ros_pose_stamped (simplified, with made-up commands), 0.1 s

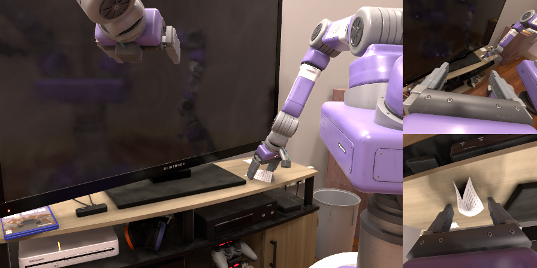R 288 -531 491, 33 -38 -87, 75 66 0, 80. L 500 98 909, 3 -93 -37, -100 -2 -1, 94. Camera 298 763 911, 15 -97 -21, -99 -15 0
right_pose: {position: {x: 0.2878, y: -0.5315, z: 0.4913}, orientation: {x: 0.399, y: 0.880, z: -0.107, w: 0.235}}
right_gripper: {position: 0.0796}
left_pose: {position: {x: 0.4999, y: 0.0977, z: 0.9085}, orientation: {x: 0.591, y: -0.580, z: 0.404, w: 0.389}}
left_gripper: {position: 0.0940}

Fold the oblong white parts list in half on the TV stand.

right_pose: {position: {x: 0.3045, y: -0.5503, z: 0.4922}, orientation: {x: 0.396, y: 0.881, z: -0.106, w: 0.235}}
left_pose: {position: {x: 0.4999, y: 0.0977, z: 0.9086}, orientation: {x: 0.590, y: -0.580, z: 0.404, w: 0.389}}
